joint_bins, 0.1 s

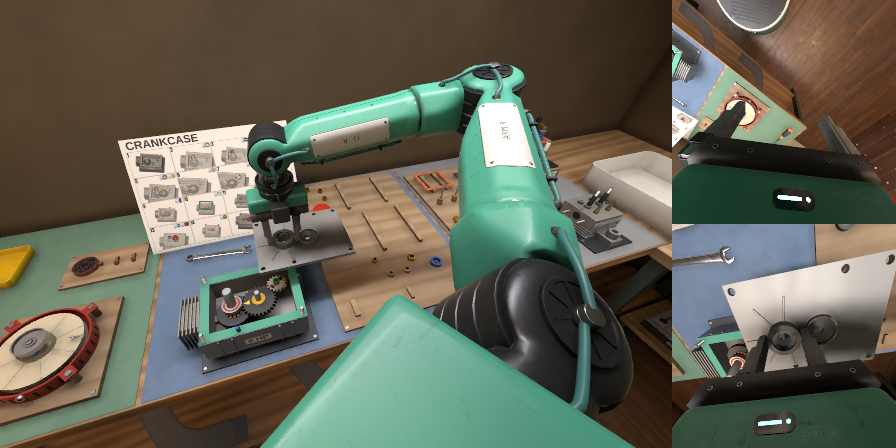R joints 111 65 -115 120 -85 80 84, 491 -326 148, 0 0 -100, -52 -85 -1, 48. L joints 151 55 -124 108 126 -99 46, 465 315 428, 0 0 -100, 0 100 0, 110. Torso joints 629. Base. Head -49 42. Camera 110 -64 596, 49 -55 -68, -75 -66 0

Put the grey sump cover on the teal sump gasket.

128 120 128 133 129 126 140 87 128 128 128 128 128 128 128 255 128 128 128 128 128 128
